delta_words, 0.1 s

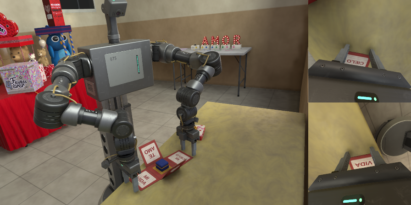R -152 617 712, 0 100 0, -62 0 78, 60. L 114 618 923, 0 100 0, 62 0 -78, 60. Base. Camera 634, -3 35 93, 100 9 0

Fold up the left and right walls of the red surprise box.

R down 5 away 3 L left 2 down 4 away 1
